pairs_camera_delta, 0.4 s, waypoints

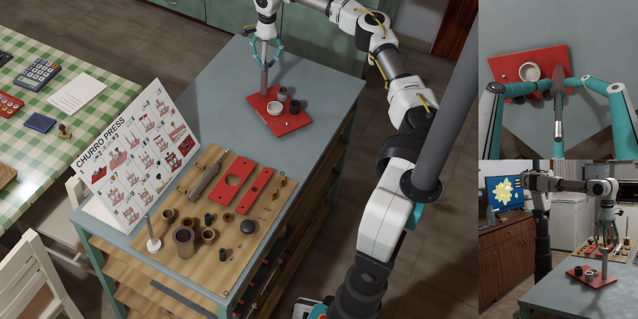R 92 -336 1909, 0 62 78, 17 -77 62, 21, tips 0 -16 198, 15 8 199, -14 9 199. Base. Camera 1461, 0 -62 -78

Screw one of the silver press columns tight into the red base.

position x=+0 y=-1 z=+0 rotation rx=+0.0 ry=+37.8 rz=+47.6 grip=-14 thumb thumb_x=+0 thumb_y=+11 thumb_z=-3 index index_x=-15 index_y=-8 index_z=-6 middle middle_x=+14 middle_y=-9 middle_z=-5 | base forward=+0 left=+0 turn_left=+0.0
